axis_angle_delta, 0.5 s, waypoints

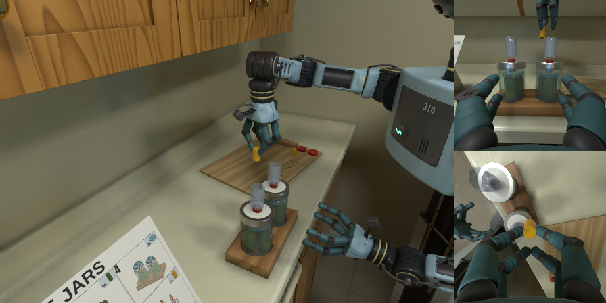R 490 -64 275, -1 -1 -100, 61 -79 0, 15, tips 19 -16 131, 19 16 131, -19 8 128, -19 -7 128. L 360 77 115, 86 -48 17, -49 -87 0, 96, tips 19 57 131, 19 -56 131, -19 -56 131, -19 56 131. Base. Camera 576 637 622, 1 -89 -46, -100 0 -3

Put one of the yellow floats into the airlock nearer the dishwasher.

right position: 0.8 11.5 0.7; rotation: 0.10 -0.25 0.96 1.6; gripper: 0.1; thumb: 0.0 0.6 -0.2; index: 0.0 -1.0 -0.4; middle: 0.0 -0.2 -0.1; ring: 0.0 0.2 -0.1
left position: 0.0 0.1 0.0; rotation: -0.27 -0.09 -0.96 0.4; gripper: 9.6; thumb: 0.0 0.1 0.0; middle: 0.0 -0.1 0.0; ring: 0.0 0.0 0.0
base: 0.0 0.0 0.0
